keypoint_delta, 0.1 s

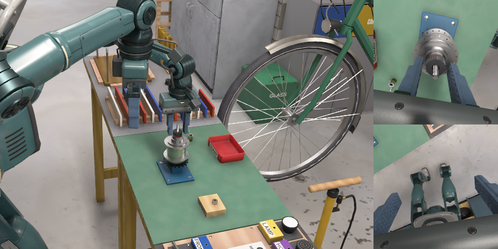R -77 488 859, 0 100 0, 5 0 -100, 110. L 22 745 1193, 1 100 0, -95 0 -30, 37. Base. Camera 904, 3 52 85, 100 -7 0

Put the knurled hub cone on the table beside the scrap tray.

R500500500 L500501500498500525501500473 B500500500
